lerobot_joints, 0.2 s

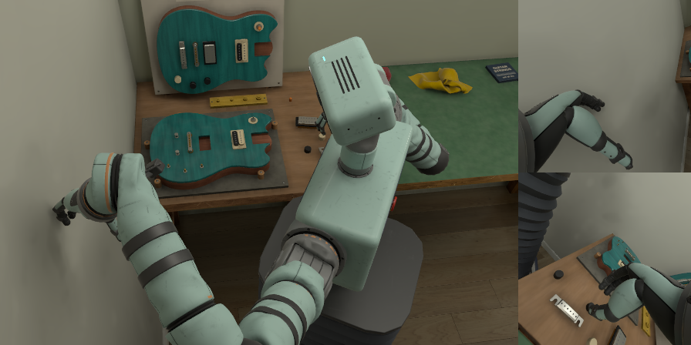R joints -38 24 50 129 -136 112 89, 136 -446 128, 0 0 -100, 83 56 0, 29, tips 13 18 105, 18 60 105, 3 60 105. L joints 17 123 21 108 144 -94 61, 345 343 544, 0 0 -100, -100 0 0, 81, tips 13 10 103, 18 -89 104, 4 -90 105. Torso joints 395. Base. Camera -67 665 1223, 24 -60 -76, -92 -39 2
{"right_j1.pos": -37.8, "right_j2.pos": 23.8, "right_j3.pos": 50.3, "right_j4.pos": 128.9, "right_j5.pos": -135.6, "right_j6.pos": 112.3, "right_j7.pos": 89.1, "right_grip.pos": 36, "right_thumb_x.pos": 12.8, "right_thumb_y.pos": 18.4, "right_thumb_z.pos": 104.7, "right_index_x.pos": 17.6, "right_index_y.pos": 60.1, "right_index_z.pos": 105.1, "right_middle_x.pos": 2.9, "right_middle_y.pos": 60.4, "right_middle_z.pos": 105.0, "left_j1.pos": 16.7, "left_j2.pos": 123.1, "left_j3.pos": 21.4, "left_j4.pos": 108.2, "left_j5.pos": 144.5, "left_j6.pos": -94.0, "left_j7.pos": 60.5, "left_grip.pos": 100, "left_thumb_x.pos": 12.7, "left_thumb_y.pos": 10.3, "left_thumb_z.pos": 103.3, "left_index_x.pos": 17.8, "left_index_y.pos": -89.1, "left_index_z.pos": 104.3, "left_middle_x.pos": 3.7, "left_middle_y.pos": -89.6, "left_middle_z.pos": 105.5, "t1.pos": 395.2, "forward.pos": 0.0, "left.pos": 0.0, "turn_left.pos": 0.0}

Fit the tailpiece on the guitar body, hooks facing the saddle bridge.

{"right_j1.pos": -37.7, "right_j2.pos": 20.6, "right_j3.pos": 45.7, "right_j4.pos": 125.2, "right_j5.pos": -138.1, "right_j6.pos": 107.3, "right_j7.pos": 85.9, "right_grip.pos": 37, "right_thumb_x.pos": 12.9, "right_thumb_y.pos": 18.0, "right_thumb_z.pos": 104.6, "right_index_x.pos": 17.6, "right_index_y.pos": 60.2, "right_index_z.pos": 105.1, "right_middle_x.pos": 2.9, "right_middle_y.pos": 60.4, "right_middle_z.pos": 105.0, "left_j1.pos": 16.7, "left_j2.pos": 123.1, "left_j3.pos": 21.4, "left_j4.pos": 108.2, "left_j5.pos": 144.5, "left_j6.pos": -94.0, "left_j7.pos": 60.5, "left_grip.pos": 100, "left_thumb_x.pos": 12.7, "left_thumb_y.pos": 10.4, "left_thumb_z.pos": 103.3, "left_index_x.pos": 17.8, "left_index_y.pos": -89.1, "left_index_z.pos": 104.3, "left_middle_x.pos": 3.4, "left_middle_y.pos": -89.6, "left_middle_z.pos": 105.2, "t1.pos": 395.2, "forward.pos": 0.2, "left.pos": 0.0, "turn_left.pos": 0.0}
